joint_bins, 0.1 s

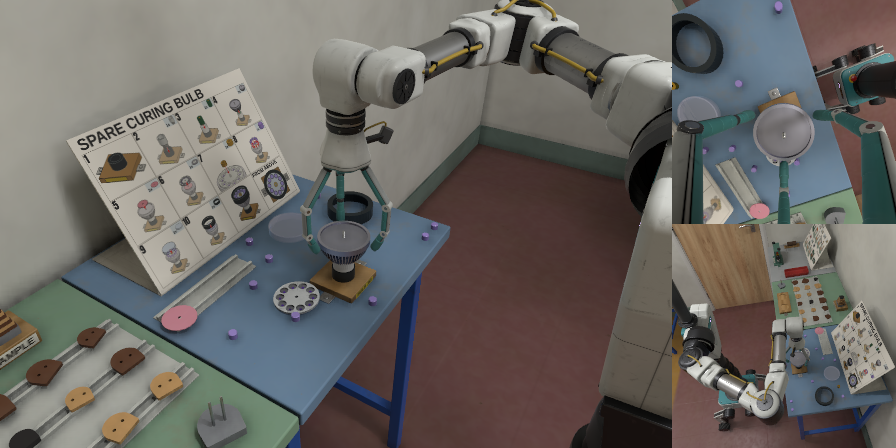R joints 100 42 -91 126 94 -89 -45, 495 -98 102, 0 1 -100, -62 78 1, 100, tips 0 -56 199, 49 28 199, -49 28 199. Torso joints 284. Base. Camera 100 528 644, 45 -69 -57, -83 -55 0

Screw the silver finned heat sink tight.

126 128 130 128 127 126 83 146 128 128 128 128 128 128 128 128 128 128 128 128 128
